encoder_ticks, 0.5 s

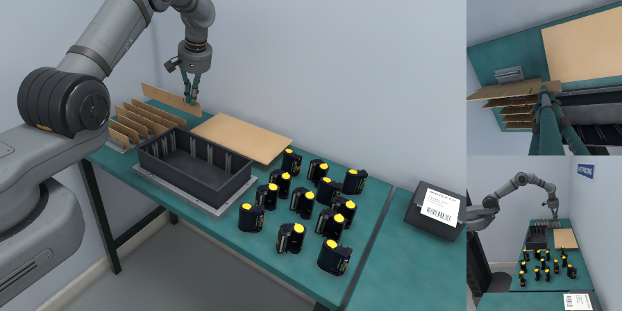R joints -3 -10 53 68 -1 59 -41, 707 181 149, 11 23 -97, 50 -85 -14, 7. Torso joints 799. Base. Camera -11 -466 613, 68 45 -58, 57 -82 4
2017,1929,2648,2819,2031,2724,1584,7,799,0,0,2048

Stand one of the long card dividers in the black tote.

2138,1916,2510,3071,2105,2665,1442,0,799,0,0,2048
